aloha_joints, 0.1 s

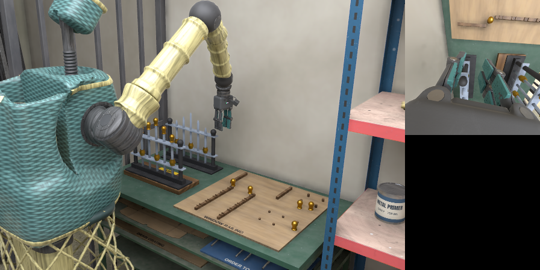R joints 134 3 23 92 -25 -47 131, 799 -46 269, 1 1 -100, -99 16 -1, 39. Torso joints 775. Base. Camera -709 -1331 915, 69 65 -33, 69 -73 0
[2.339, 0.050, 0.399, 1.607, -0.432, -0.815, 2.289, 0.35, 0.775, 0.000, 0.000, 0.000]

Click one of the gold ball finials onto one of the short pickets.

[2.372, 0.115, 0.359, 1.680, -0.460, -0.789, 2.258, 0.35, 0.774, 0.000, 0.000, 0.000]
